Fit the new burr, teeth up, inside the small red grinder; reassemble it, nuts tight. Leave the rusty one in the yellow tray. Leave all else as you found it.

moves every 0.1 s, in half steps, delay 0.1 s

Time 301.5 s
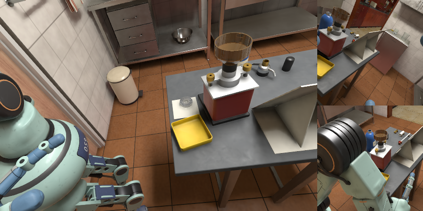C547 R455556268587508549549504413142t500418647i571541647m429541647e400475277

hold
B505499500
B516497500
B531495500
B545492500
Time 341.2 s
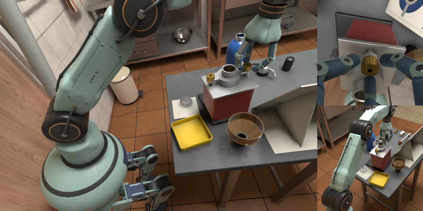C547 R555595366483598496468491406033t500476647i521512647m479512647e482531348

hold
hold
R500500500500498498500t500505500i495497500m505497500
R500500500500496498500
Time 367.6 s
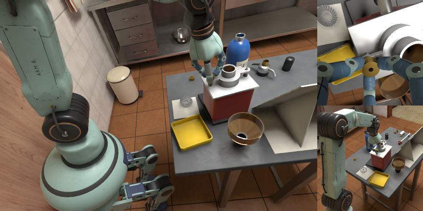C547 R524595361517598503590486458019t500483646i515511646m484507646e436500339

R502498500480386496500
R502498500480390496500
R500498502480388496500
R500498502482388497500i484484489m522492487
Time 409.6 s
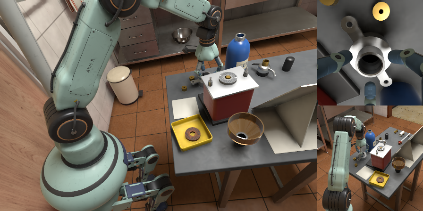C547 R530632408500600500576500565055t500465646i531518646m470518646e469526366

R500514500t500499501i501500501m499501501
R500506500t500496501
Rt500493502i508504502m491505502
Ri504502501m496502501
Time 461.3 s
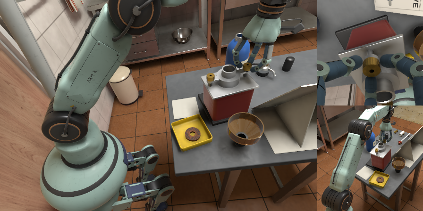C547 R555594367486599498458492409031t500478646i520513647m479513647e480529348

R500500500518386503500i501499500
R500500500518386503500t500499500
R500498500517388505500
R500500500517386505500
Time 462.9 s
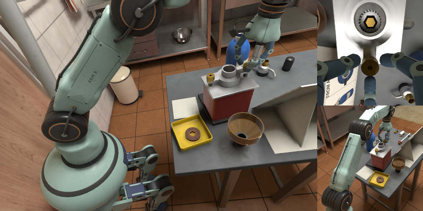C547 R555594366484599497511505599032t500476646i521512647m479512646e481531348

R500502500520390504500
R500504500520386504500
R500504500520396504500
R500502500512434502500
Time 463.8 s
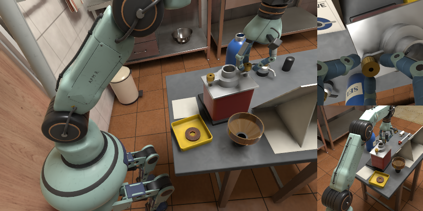C547 R555595366483599497420488559032t500476646i521512647m479512646e481531348

R500500500498506500500i496498500
R500500498496518499500t500504500i496497500m504498500
R500500500490554498500t500504500i495497500m504498500
R500500500484592497500t500502500i500500499m501499500
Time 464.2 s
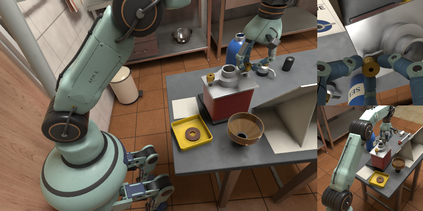C547 R555595366483599497428490568023t500481646i517510647m483510647e481531348

R500500500480608496500t500504498i491497496m507495496
R500502498478612498500t500511495i484493491m514490492
R500500500480612498500t500515492i478490488m519487488
R500500498480612496500
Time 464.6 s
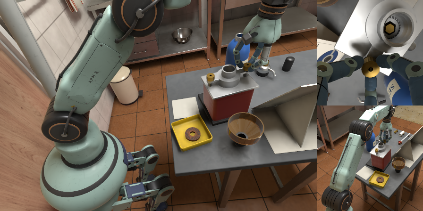C547 R555595366483598497500503600020t500482646i516508646m485510646e482531348

R498500498478612496500m517488489
R498500498478614496500
R498498498478612498500i480492489
R498498498478612498500t500515492i481492490
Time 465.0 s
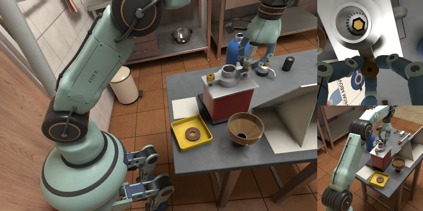C547 R555595366484599497568513572019t500482646i516507645m485510645e481531348

R498500498478610498500
R498498498478610496500
R498498498478612496500i482493491m517486489
R496498497478612498500
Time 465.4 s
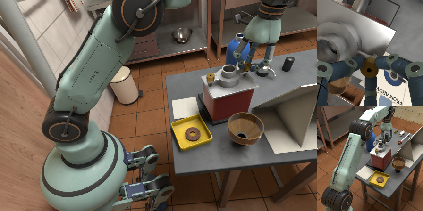C547 R555595366483599497599516495019t500482646i515507645m485510646e481531348

R496500497480612498500
R496500499478612498500
R496498499478612498500i484493493
R496500499478610498500
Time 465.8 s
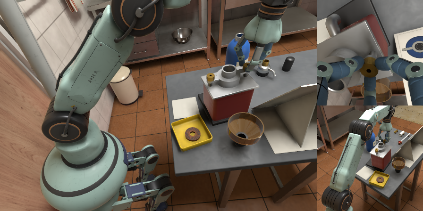C547 R555595366484599497552506415019t500482646i514508644m484509646e481531348

R496500499478614498500m519486487
R496500499478614498500
R496500499480612498500
R496500501480610498500
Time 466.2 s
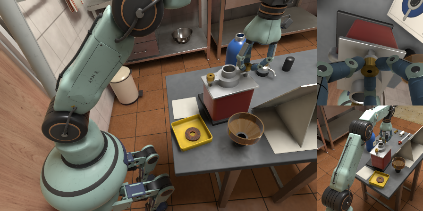C547 R555595366484599497470492405019t500483645i514509645m483509647e481531348

R496500501478612498500
R498500502480606498500
R498500502488564500500
Rt500513494i484490491m520485486
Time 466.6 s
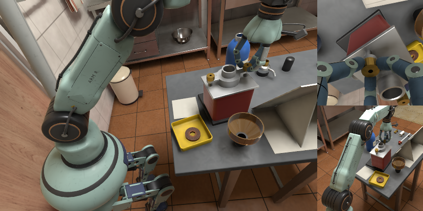C547 R555595366484599497415485450019t500483645i514510646m484510647e481531348

hold
R498500502500500502500
hold
hold
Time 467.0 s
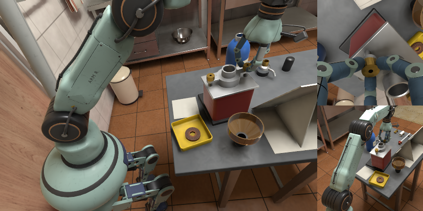C547 R555595366484599497410484460019t500483645i514510646m484510647e481531348

Rt500509496i487492494m515488490
R498500502502498502500t500503499i496497498m505496497
R498500502502494502500t500499500i501501500m499501500
R498500502504484503500t500497500i503502500m497502500
R498498502509446504500t500497500m497502500
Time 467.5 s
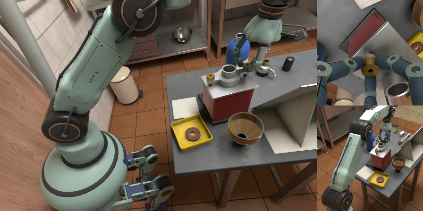C547 R555595366483599497412484455024t500481645i516511646m482511647e481531348

R498498502518406503500
R500498500520390504500
R500496500522388504500t500501500
R500498500522388504500t500500501i502501500m499500500
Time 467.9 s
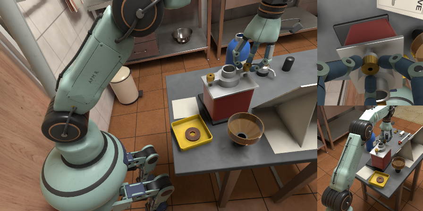C547 R555594367483598497469492405028t500479645i518512646m480512647e481531348

R500500500522388504500t500499501
R500500500522388504500
R500500500522388504500t500498500i502500500
R500500500520390504500t500498500
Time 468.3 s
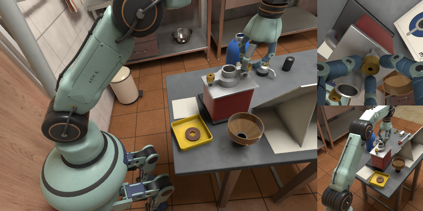C547 R555594366483598497551506414030t500478646i520513646m479512647e481531348

R500500500520386504500t500498500
R500500500522388504500
R500500498522388504500
R500500498522388504500
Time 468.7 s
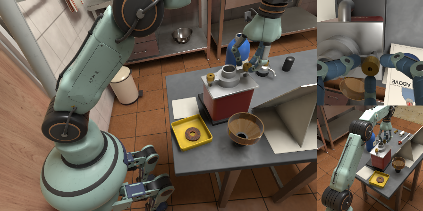C547 R555594366483599497597516483032t500476646i521512646m479512647e481531348

R500500500522386504500
R500500500520388504500
R500500500520388504500
R500500500522388504500
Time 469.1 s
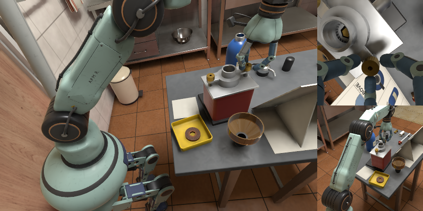C547 R555594366483599497576515564032t500476646i521512646m479512647e481531348

R500500500522386504500
R498500500522386504500
R498500500522388504500
R500502500520388504500
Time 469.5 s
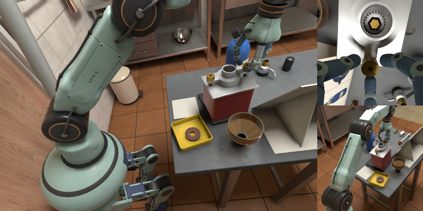C547 R554594366483598497510505599032t500476646i521512646m479512647e481531348

R502504500520388504500
R500504500522388504500
R500504500520396504500
R500502500512436502500
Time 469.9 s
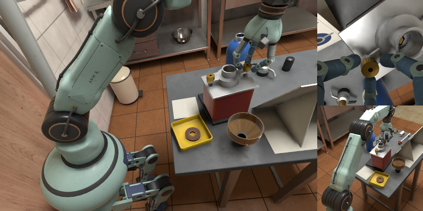C547 R555595366483598497433490573032t500476646i521512646m479512647e482531348

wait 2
R500500500500500500500
hold
Rt500504500i496498500m505497499
hold
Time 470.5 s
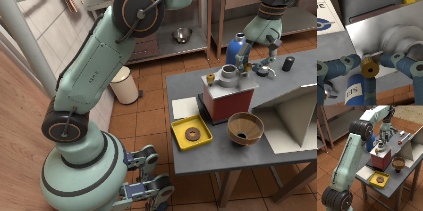C547 R555595366483598497420488559031t500477646i520512646m480512647e482531348

R500500500500502500500m505497500
R500500500498506500500t500504500i496497500m504497500
R500500500496518499500t500499500i496497500m499500500
R498500500490554498500t500499500i500499500m501499499
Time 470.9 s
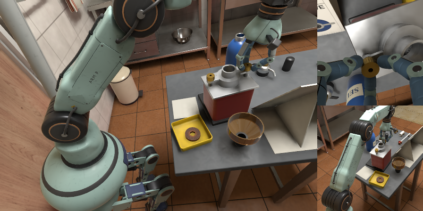C547 R555595366483598497424489564023t500480647i517510647m484510647e482531348

R498500500482590497500t500506497i493496496m508495496
R500500500480608496500t500512495i486493492m516490492
R502500500478612496500t500516492i481490488m521486487
R500500498478612496500t500515493
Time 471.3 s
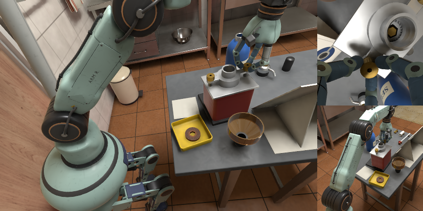C547 R554595367483598497490502599020t500481646i515508645m486511646e481531348

R500498498478610496500m518486488
R500498498478614496500i482492490
R500498498478614496500m517485489
R498498498478610496500
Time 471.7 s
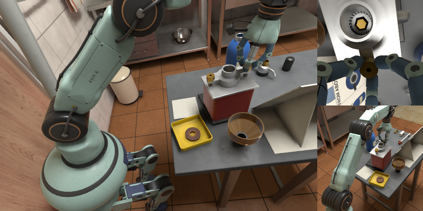C547 R555595367483599497560513579019t500481646i515507645m487511645e481531348

R498498498478612496500
R498498498480612498500
R498498498480612498500t500516492i483494492m517484489
R496498497478610498500
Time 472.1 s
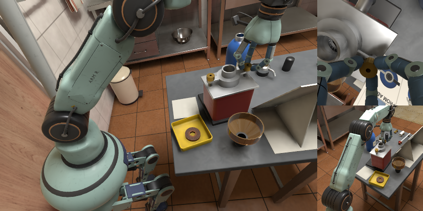C547 R555595367483599497598517495019t500481646i514506644m486511646e481531348

R496498499478612498500
R496498499478614498500
R496500497478614498500i485493493m519484487
R496500499478614498500
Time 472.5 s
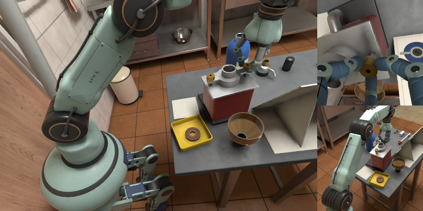C547 R555595366483599497561508421019t500482646i513508644m485511647e481531348

R496500499478612498500
R496500499478610498500
R496500501478612498500i486493494m520483486
R496500501480612496500
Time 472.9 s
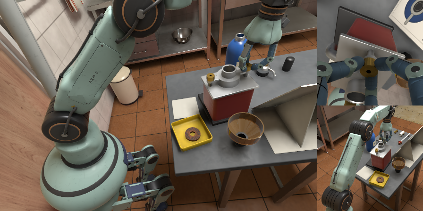C547 R555595366483599497492495400019t500482645i513508644m485511647e482531348

R496500501478614496500
R496500501478612498500
R498500502480604498500
R498500502488564500500t500513494i485491492m520482484
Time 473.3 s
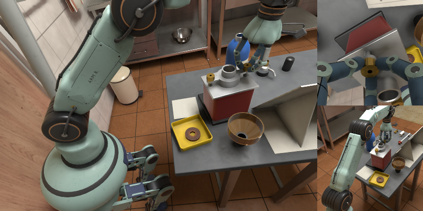C547 R555595366484599497420485442019t500483645i514509645m485511647e481531348

R498500502496524501500
hold
hold
Rt500510496i489493494m516487489
R498500502502496502500t500503499i496498498m506495497
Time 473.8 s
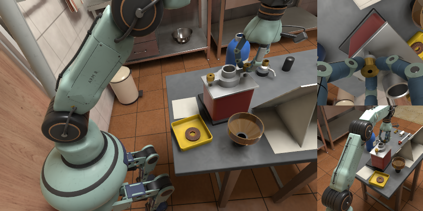C547 R555595366484599497410484460019t500483645i514509645m485511647e481531348

R498500502502494502500t500499500i501501500m499501500
R498500502504484503500t500497500i503502500m497502500
R498498502509446504500t500496500i503502500m497502500
R500498502516408503500
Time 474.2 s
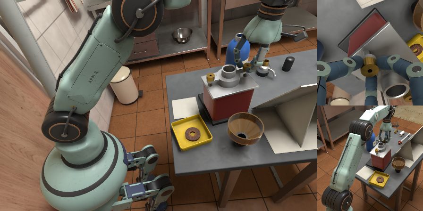C547 R555595366483598497420484442026t500479646i516511646m482513648e481531348

R500496502520392504500m498501500
R500496500522388504500t500502500
R500498500522386504500t500501500i501500500m497501500
R500500500522386504500t500500501i502500500m498500499
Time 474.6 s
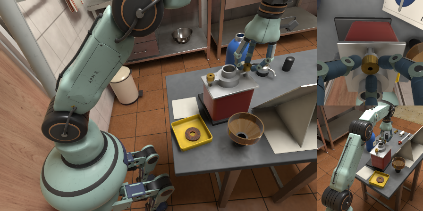C547 R555594366483599497491495401028t500479645i518512646m480514648e481531348

R500500500522388504500t500498500i502500500
R500500500522386504500t500498501i502501501
R500500500520388504500i502501501m500499500
R500500500520390504500t500499501
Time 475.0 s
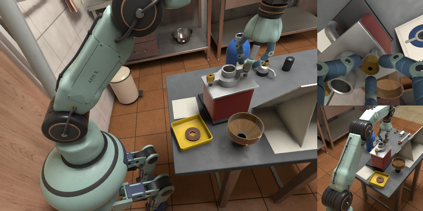C547 R555594366483599497568509427031t500477646i520512646m479513647e481531348

R500500500522388504500t500499500
R500500500522386504500t500499500
R500500500522386504500
R500500500522386504500
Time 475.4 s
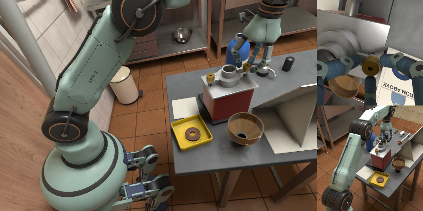C547 R555594366483599497598517505032t500476646i520512647m479513647e481531348

R500500500522386504500
R500500500520388504500
R500500500520388504500
R500500500522386504500
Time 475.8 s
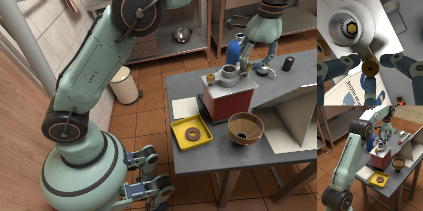C547 R555594366483599497559513580032t500476646i520512647m479513647e481531348

R500500500522388504500
R500500500520388504500
R500502500520388504500
R500502500522388504500
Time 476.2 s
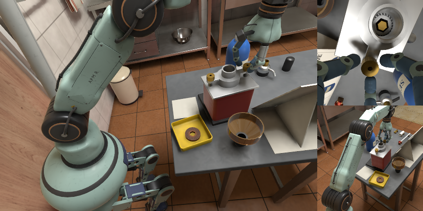C547 R555594366483598497479500598032t500476646i520512647m479513647e481531348

R500504500522386504500
R500504500520394504500
R500502500512436502500
R500500500504478499500
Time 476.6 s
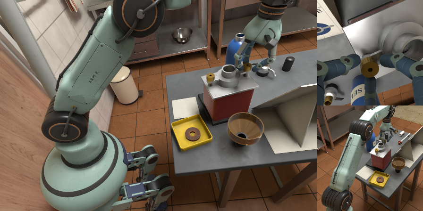C547 R555595366483598497423488562032t500476646i520512647m479513647e482531348

hold
hold
Rt500505500i496497500m505497500
R500500500500504502500
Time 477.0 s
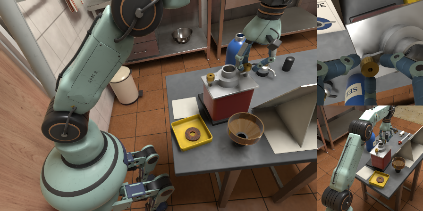C547 R555595366484599497420488559031t500477646i520512647m480512647e481531348

R500500500498508502500i496497500m505497500
R500500500496516499500t500499500i495497500m505497500
R500500500490550498500t500499500i495497500m501499500
R500500500484584497500t500506497i493496496m507495496
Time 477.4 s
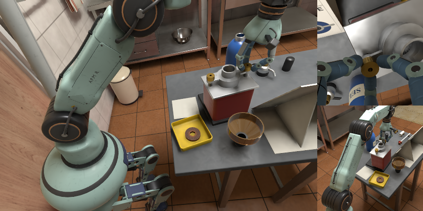C547 R554595366483598497433491573023t500478647i516509647m484511648e481531348

R502502500482600497500t500513495i486492491m515490491
R502502500480604496500t500517492i480490486m520486486
R500500498480604496500i480490488m519487488
R500498498480604496500i480491489
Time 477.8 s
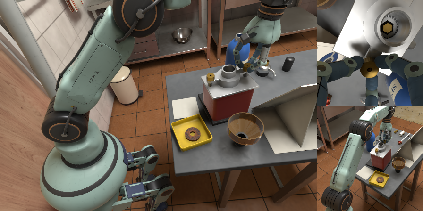C547 R555595367483599497503504600019t500481646i515507646m487511646e481531348

R500498498480604496500m517486489
R500498498480606496500i480492489
R500498498480606498500
R500500498480606498500
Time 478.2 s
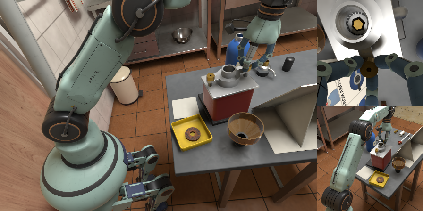C547 R555595367483599497574514566019t500481646i515506645m487511646e481531348

R498500498480604498500
R498498498480604498500t500516492i481494490m516485489
R498498498478604498500
R498498500478606498500
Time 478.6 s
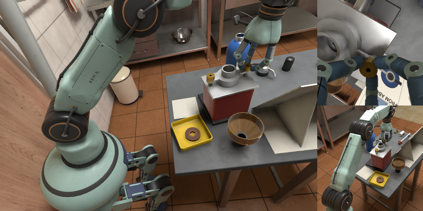C547 R555595367483599497598517492019t500481646i514506644m486511646e482531348

R496498499480604498500t500517492i483495492
R496500497480602498500
R496500497482592499500m519485488
R496498499484578497500
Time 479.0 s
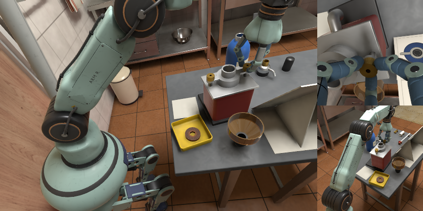C547 R555595366483599497566509426019t500482646i513508644m485511647e482532348

R496500499486566499500
R496500499490556500500i485493493m520484486
R496500499492548501500
R496500499492538501500
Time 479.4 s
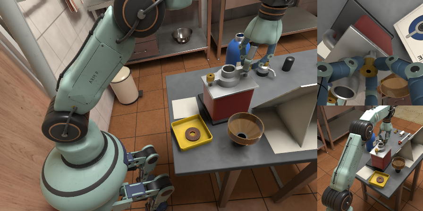C547 R555595366483599497527502404019t500482646i514507644m485511647e482531348

R498500500494520501500
hold
hold
R498500502494528501500
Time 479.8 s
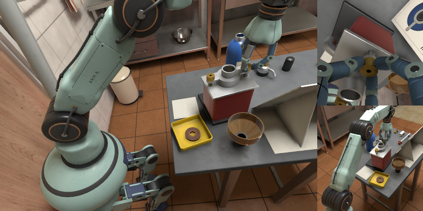C547 R555595366483599497519500402019t500482646i514507644m486511647e482531348

R496500501490556500500i485495494
R498500500490558498500
R498500500490548498500t500515492i484495493m519482485
R498500502494528501500
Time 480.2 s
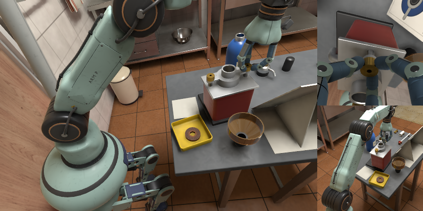C547 R555595366484599497480494402019t500482646i515507645m486512647e481531348

hold
hold
R498500500494528501500i483496494m518480485
R498500500490556500500
